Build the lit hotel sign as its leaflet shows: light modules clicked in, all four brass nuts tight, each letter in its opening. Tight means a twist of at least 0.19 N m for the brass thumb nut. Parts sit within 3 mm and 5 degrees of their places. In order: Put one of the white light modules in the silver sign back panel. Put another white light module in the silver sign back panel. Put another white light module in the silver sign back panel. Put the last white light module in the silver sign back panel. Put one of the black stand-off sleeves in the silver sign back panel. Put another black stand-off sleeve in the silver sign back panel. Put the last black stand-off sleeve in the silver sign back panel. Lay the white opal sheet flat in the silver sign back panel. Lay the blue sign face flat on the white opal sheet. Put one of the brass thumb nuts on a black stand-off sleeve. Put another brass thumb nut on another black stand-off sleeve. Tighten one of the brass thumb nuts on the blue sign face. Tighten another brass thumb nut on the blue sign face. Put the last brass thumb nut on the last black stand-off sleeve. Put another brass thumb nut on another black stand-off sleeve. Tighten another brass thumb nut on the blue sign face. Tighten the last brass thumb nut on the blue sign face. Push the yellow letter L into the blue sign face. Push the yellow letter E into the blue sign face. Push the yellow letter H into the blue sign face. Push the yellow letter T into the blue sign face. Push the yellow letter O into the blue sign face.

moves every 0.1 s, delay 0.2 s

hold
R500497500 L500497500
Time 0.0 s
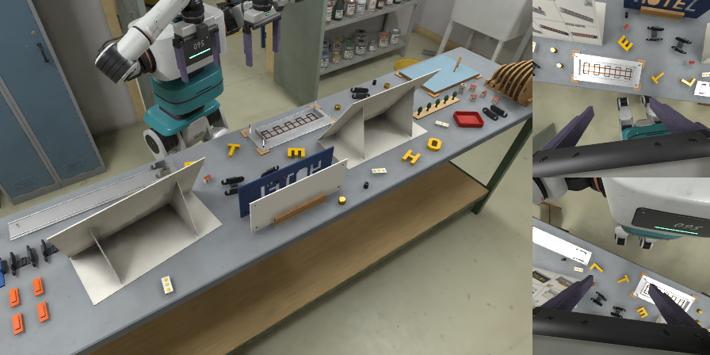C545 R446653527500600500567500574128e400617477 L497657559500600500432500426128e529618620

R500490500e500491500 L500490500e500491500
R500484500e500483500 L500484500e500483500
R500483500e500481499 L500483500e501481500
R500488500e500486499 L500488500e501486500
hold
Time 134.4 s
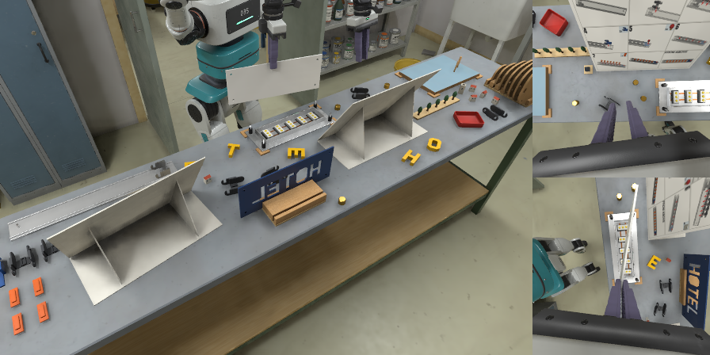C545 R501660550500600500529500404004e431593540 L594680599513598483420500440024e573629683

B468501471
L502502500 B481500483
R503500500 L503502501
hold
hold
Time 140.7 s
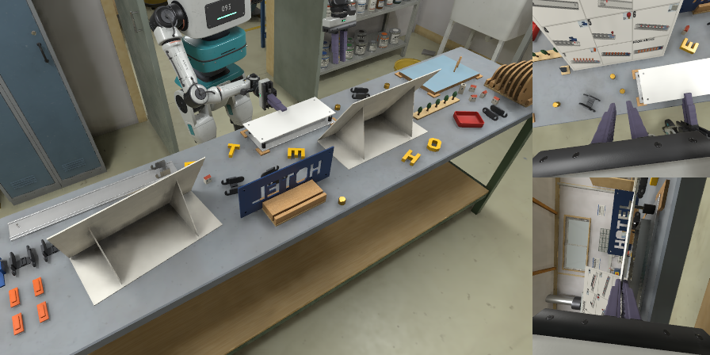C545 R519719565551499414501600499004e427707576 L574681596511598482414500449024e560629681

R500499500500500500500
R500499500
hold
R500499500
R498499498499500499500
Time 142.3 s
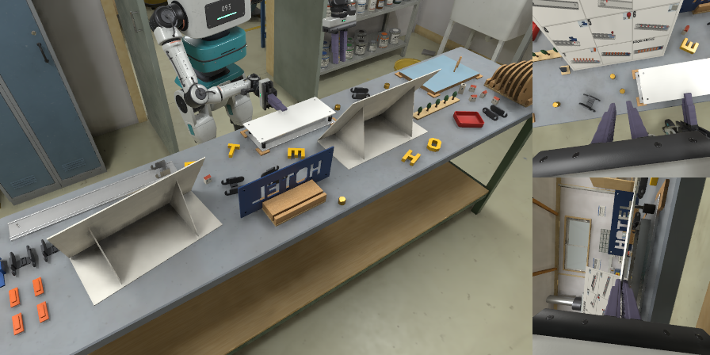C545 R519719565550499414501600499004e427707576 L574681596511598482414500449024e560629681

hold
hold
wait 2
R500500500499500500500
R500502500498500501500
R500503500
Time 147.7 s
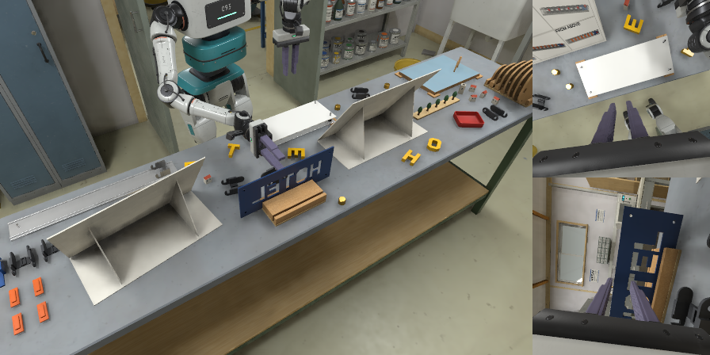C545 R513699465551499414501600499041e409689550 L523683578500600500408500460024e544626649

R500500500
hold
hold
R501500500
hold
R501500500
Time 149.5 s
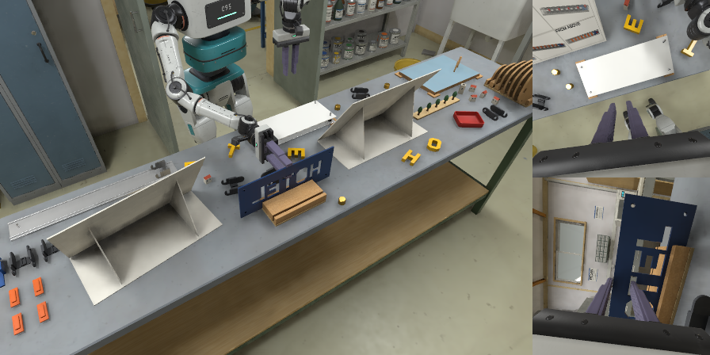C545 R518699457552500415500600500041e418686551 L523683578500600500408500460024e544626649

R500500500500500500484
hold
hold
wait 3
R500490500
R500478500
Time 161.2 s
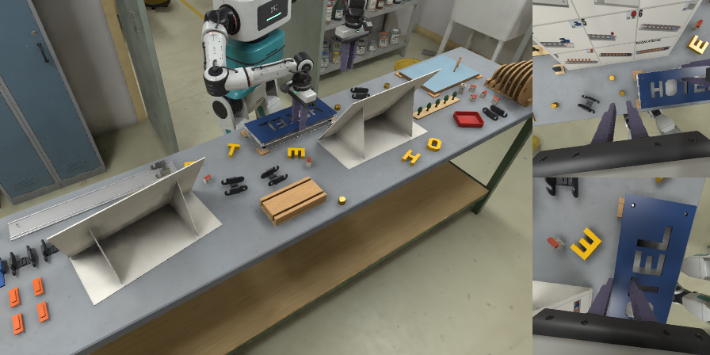C545 R532721543500600500448500585037e459660527 L579683585500600500415500447024e590626659

R500505500
R500506500
R500505500500500500514
R500503501500500500503
hold
hold
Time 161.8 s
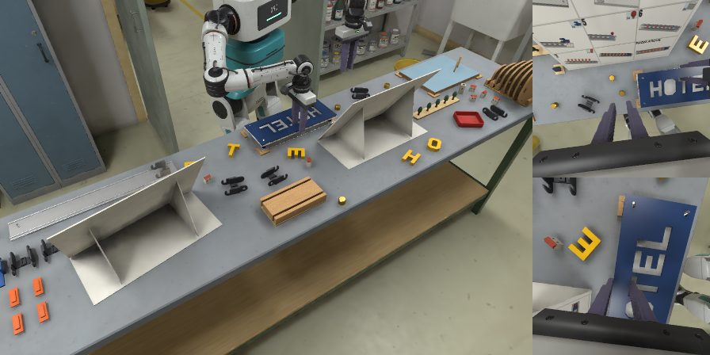C545 R532723543500600500448500585037e458661527 L579683585500600500415500447024e590626659

hold
hold
hold
L504501497500493500515
L508503495500484500500
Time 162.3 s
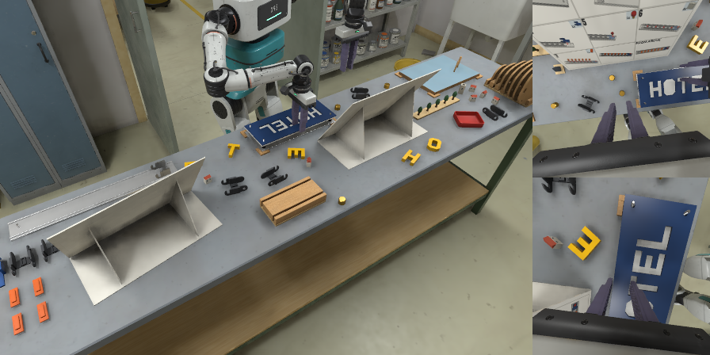C545 R532723543500600500448500585040e458661527 L579683585500600500415500447024e590626659

L509507494500476500500
L510510493500470500500
L511512493500463500500
L511513493500458500500
L510514494500456500500
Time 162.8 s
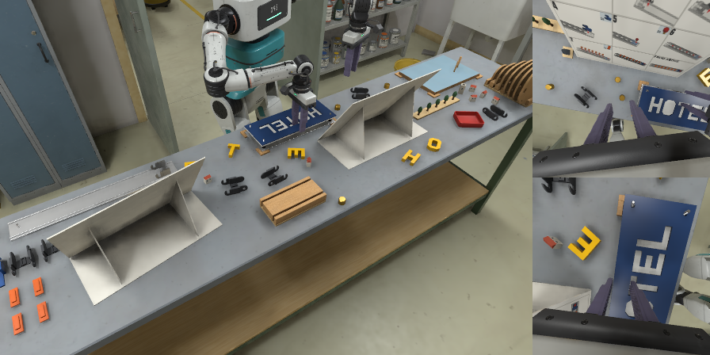C545 R532723543500600500448500585040e458661527 L584686582500600500443500418039e589627657

L509514495500456500500
L507514495499455499500
L507514495500455499500
L506514495500455500500
L506514495499455500500
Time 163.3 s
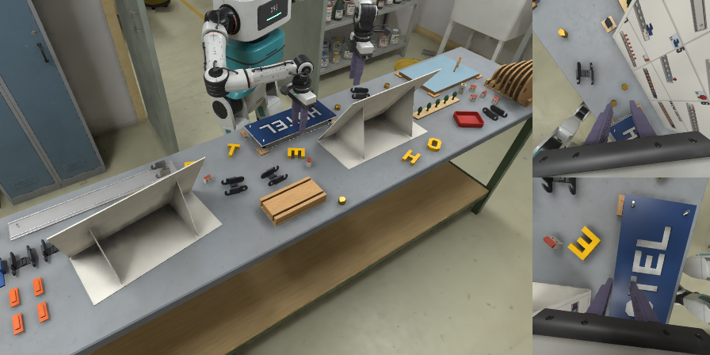C545 R532723543500600500448500585040e458661527 L589694580500600500523500403039e588630655

L506515497500455500500
L506515497500455500500e498502497
L505516496500455500500
L504516496499455499500
L504517497500455499500
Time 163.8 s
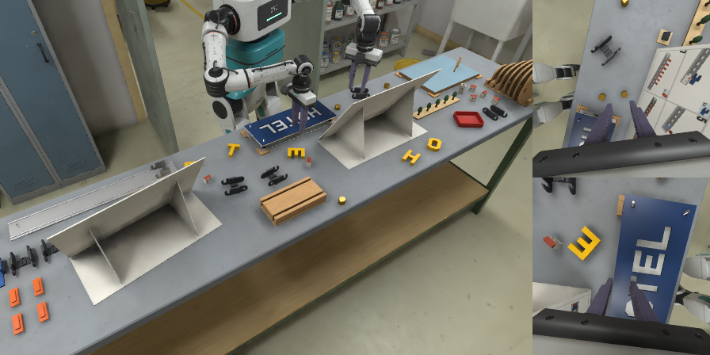C545 R532723543500600500448500585040e458661527 L592702577500600500588500453039e587633652

L504517498500456500500
L502517498500461500500
L502517499499467500500
L501515499500473500500
L501512500500480500500
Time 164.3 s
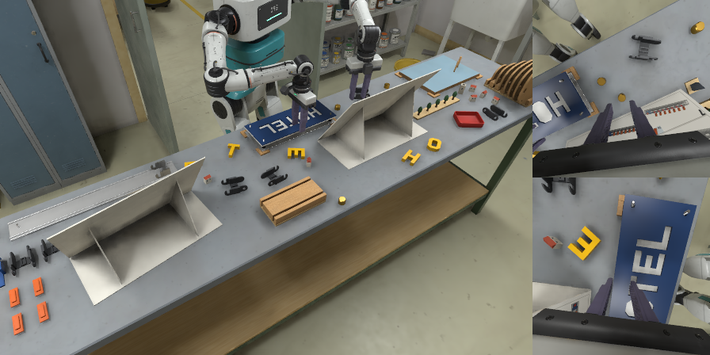C545 R532723543500600500448500585040e458661527 L594711576500600500596500530039e586636650

L500506500500489499500
hold
hold
L500502500500493500500
L500505500500483500500
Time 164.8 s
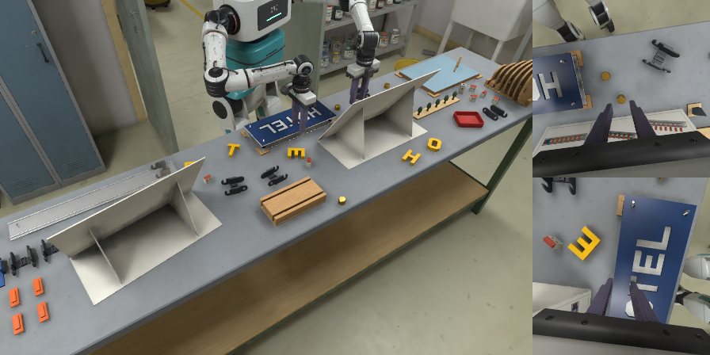C545 R532723543500600500448500585040e458661527 L594715576500600500585499553039e586639650

L501508501500474500500
L501510501500470500500
L500518501500474500500
L500525501500482500500
L500526500499491500500
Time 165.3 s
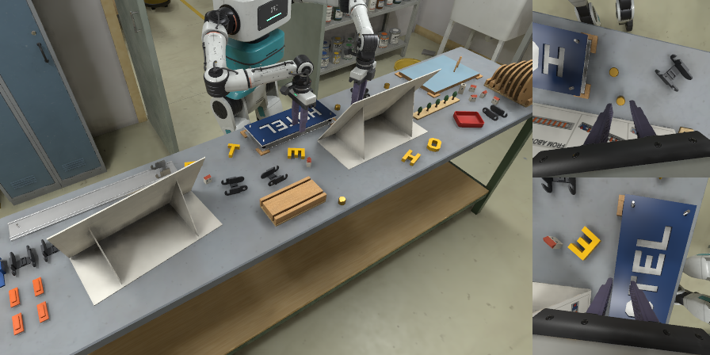C545 R532723543500600500448500585040e458661527 L594719576500600500558500581039e587640650

L500522500
L500513500500500500500
L500505500500500500473
L500501499
hold
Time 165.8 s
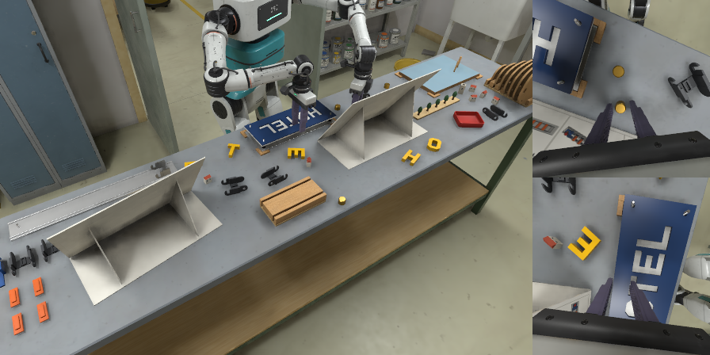C545 R532723543500600500448500585040e458661527 L594730577500600500548500588039e586646649

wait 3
L500500500
hold
hold
L500490500
R500499500 L500478501
R499491500 L499466502500498500500
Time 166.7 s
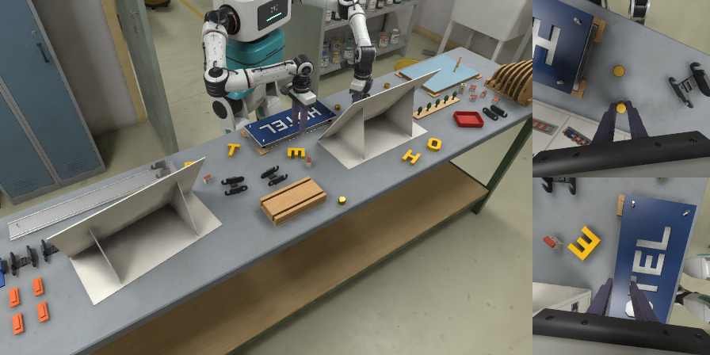C545 R532723543500600500448500585040e458661527 L594730576500600500548500588024e586646649

R500480500 L495461505500495500500
R503470502500497500500 L484465517500488500500
R508465507500492500500 L473474531501481501500e514472529
R519471517500483500500 L467483539501475501500e513473531
R529480527500475500500 L464490541501472501500
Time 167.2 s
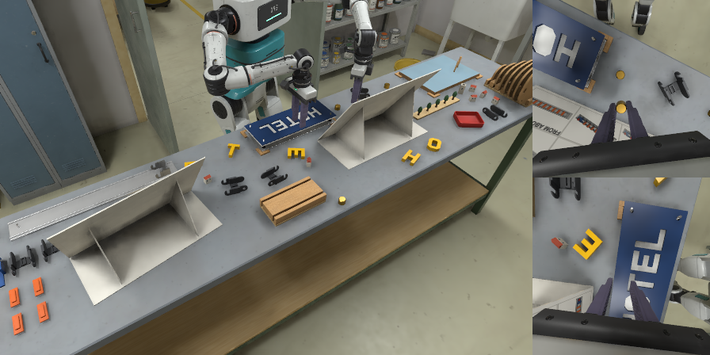C545 R532716544500600500447500585040e459659527 L591714580501600499539500592024e589635655

R534488533500470500500 L464495541501471501500
R535493534500467500500e544492513 L464497541501470501500
R535497533500465500500 L464499541501471501500
R534499532500464499500 L465500540501473501500
R534502533500464499500 L468500536501476501500
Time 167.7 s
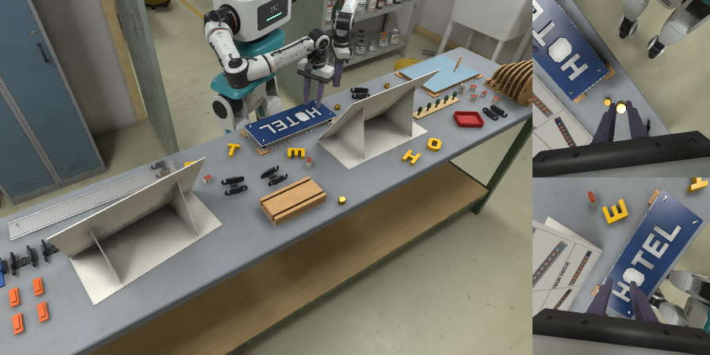C545 R547705558499600500414499551040e479654531 L572708601501600499489501599024e595623671

R534504533500464499500 L472501532501481501500
R534506533500465499500 L477501525501486501500
R533509532500467499500 L483501519501491501500
R530511528500472499500 L490500510500496501500
R526514524500478499500
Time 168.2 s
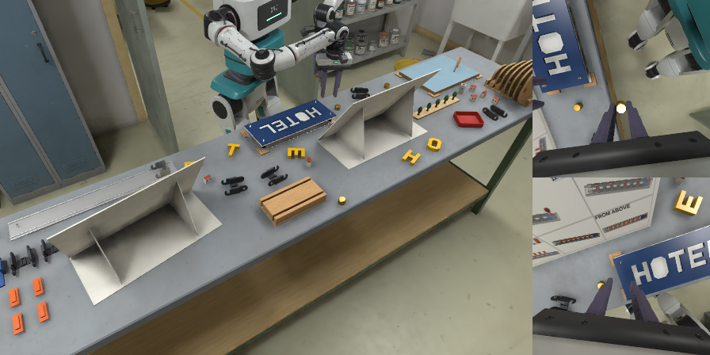C545 R565707576499600500401499486040e500653543 L556708620501600500451501587024e595617679

R518516517500484499500
R511516510500489499500 L500500500
R505510504500494499500
hold
hold
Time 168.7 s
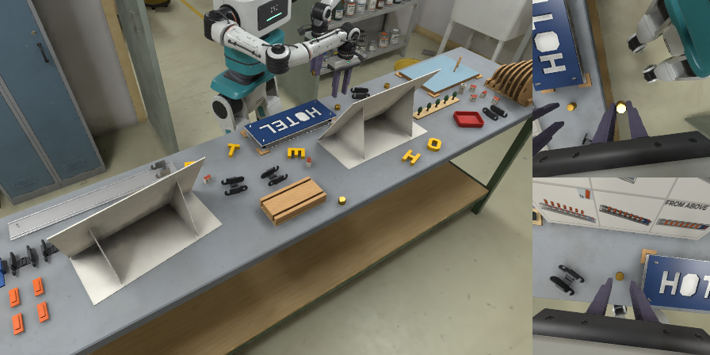C545 R577714587499600500414499449040e511655554 L554708622500600500448500586024e595617680

hold
hold
R500509500
R500519500
R500525500
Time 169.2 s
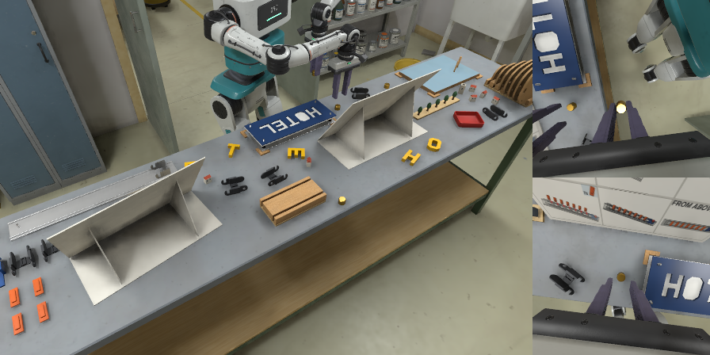C545 R578715587500600500415500448040e511656554 L554708622500600500448500586024e595617680

R500527501e498511501
R500524501e499507501
R500518500e499507501
R500510500
R500504500
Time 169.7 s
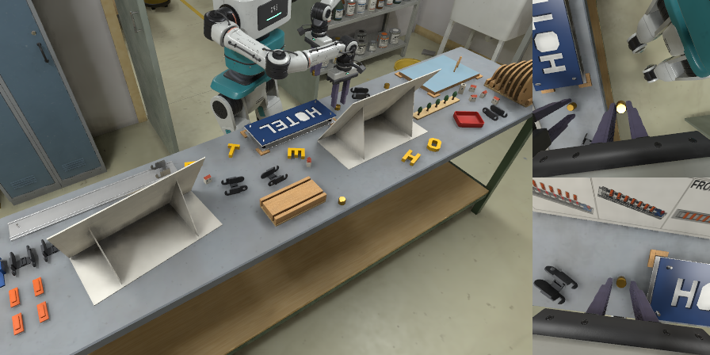C545 R578727588500600500415500448040e510661555 L554708622500600500448500586024e596617680

hold
hold
R500500500500500500473
hold
hold
hold
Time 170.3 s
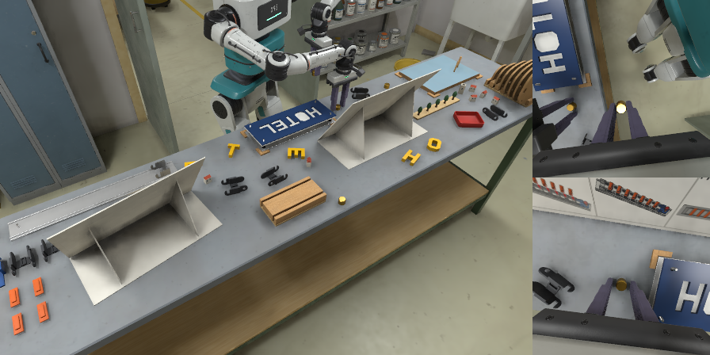C545 R578730588500600500415500448040e510662555 L554708622500600500448500586024e596617680

hold
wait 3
R500490500
R499477500
R497466497
R491462493500498500500
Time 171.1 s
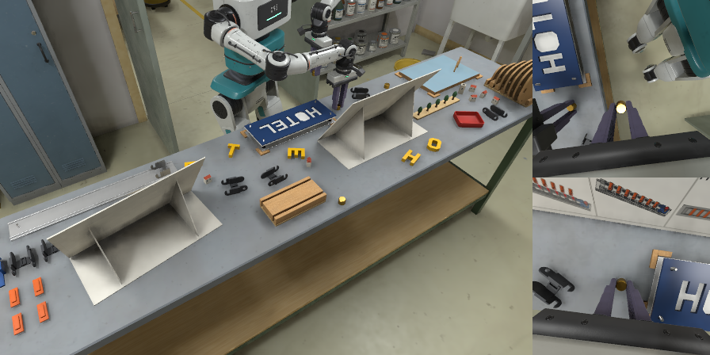C545 R578729588500600500415500448024e510662555 L554708622500600500448500586024e595617680

R477467481500496500500
R462475469500494501500
R454483462500493501500e458492463
R452488461501492501500 L500500498
R451491461501491501500 L500499489
